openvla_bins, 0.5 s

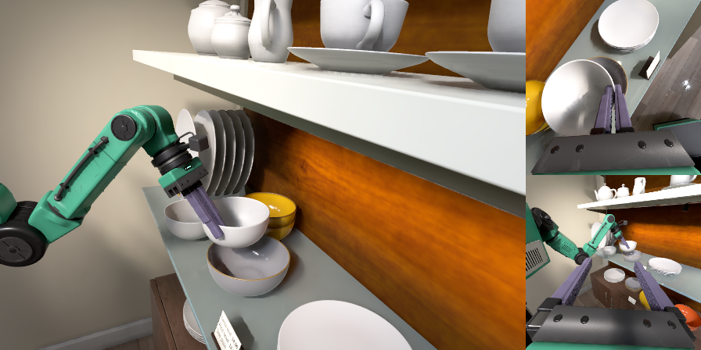R -329 115 141, 30 -24 92, 94 26 -23, 80. L -82 102 610, 53 84 11, -43 38 -82, 4. Camera 1351, 7 -94 -34

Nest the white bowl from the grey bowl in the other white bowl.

128 128 128 128 128 128 255 79 99 193 127 94 115 0
